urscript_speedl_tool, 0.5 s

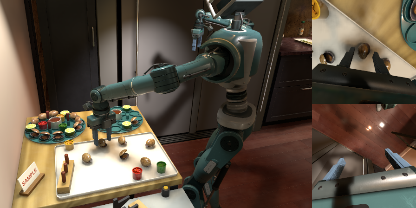R 288 413 1800, 0 100 0, -41 0 -91, 110. L -197 634 975, 0 100 -1, 74 0 67, 51. Base. Camera 671, 2 42 91, 100 -4 0

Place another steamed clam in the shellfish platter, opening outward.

speedl(in_tool([0.000, 0.000, 0.000, 0.00, 0.00, 0.00]), a=5) # right
rq_move(0) # right
speedl(in_tool([0.002, -0.001, 0.031, 0.01, 0.00, -0.02]), a=5) # left
rq_move(137) # left
set_base([0.000, 0.000, 0.000])
